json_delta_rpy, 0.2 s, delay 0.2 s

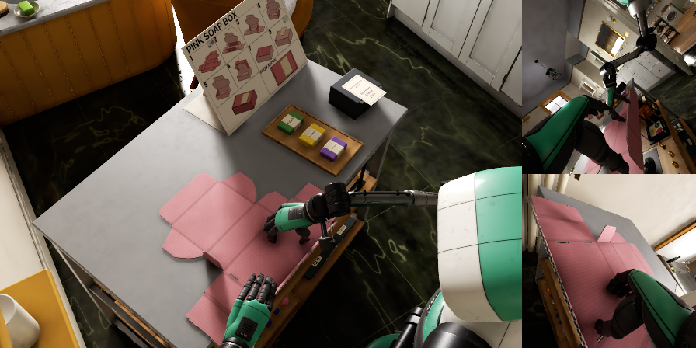R 508 -66 757, 3 -4 -100, 86 51 0, 57, tips 15 11 124, 21 84 125, 4 83 125, -12 83 122, -27 85 109. L 435 148 842, 34 -54 -77, -4 81 -58, 96, tips 15 12 123, 21 -102 125, 4 -106 125, -13 -106 122, -28 -104 102. Base. Camera 172 475 1904, 36 -47 -81, -80 -60 -1

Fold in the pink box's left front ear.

{"right": {"grip": 0.45}}
